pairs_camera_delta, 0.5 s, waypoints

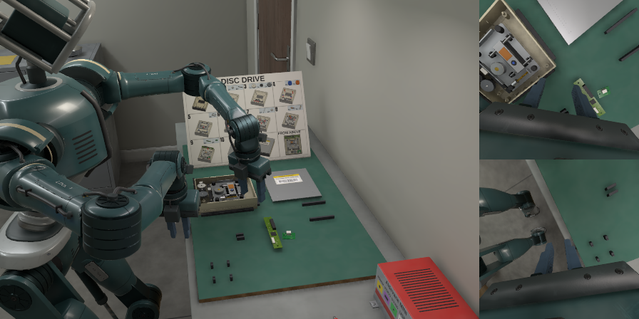R -144 176 1112, 5 79 61, 100 1 -9, 22. L 36 93 1266, 11 82 55, 74 30 -60, 52. Base. Camera 762, -3 -88 -47

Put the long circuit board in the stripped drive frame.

R: position x=+0 y=+0 z=+0 | L: position x=+42 y=+40 z=-48 rotation rx=-2.5 ry=+26.2 rz=+20.0 | base forward=+0 left=+0 turn_left=+0.0
